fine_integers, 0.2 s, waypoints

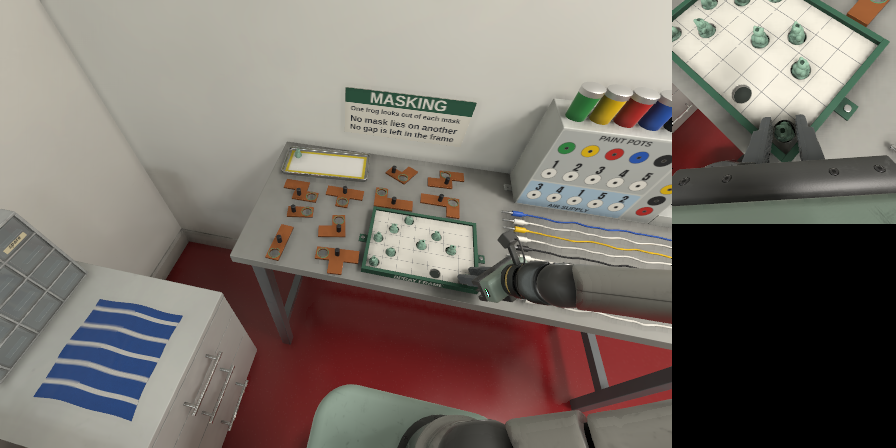R 435 -57 32, 43 44 -79, 71 -71 0, 26. Camera 6 166 703, 60 13 -79, 22 -98 0
43513,-5685,3232,-25441,-10570,-8756,2563

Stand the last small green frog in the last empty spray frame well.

43514,-5684,4834,-25469,-10568,-8726,3696
